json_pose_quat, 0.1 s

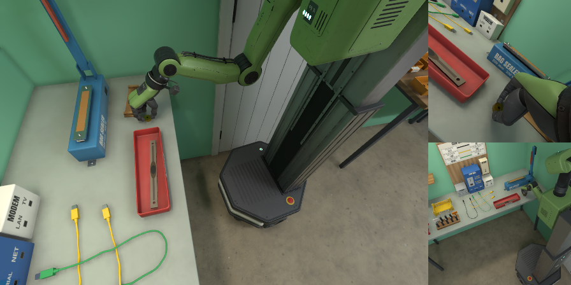R 543 -160 838, 0 -1 -100, 100 1 0, 9, tips 15 29 124, 16 63 125, 6 44 71, -10 40 62. Base. Camera 506 366 1419, -22 -50 -84, -94 35 4
{"arm": {"position": [0.543, -0.160, 0.838], "rotation": [0.005, 0.705, 0.709, -0.005], "gripper": 0.009, "thumb": [0.015, 0.029, 0.124], "index": [0.016, 0.063, 0.125], "middle": [0.006, 0.044, 0.071], "ring": [-0.010, 0.040, 0.062]}, "base": [0.000, 0.000, 0.000]}

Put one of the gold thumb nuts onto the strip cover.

{"arm": {"gripper": 0.000, "thumb": [0.016, 0.042, 0.121], "index": [0.017, 0.051, 0.122], "middle": [0.006, 0.044, 0.068], "ring": [-0.010, 0.040, 0.059]}}
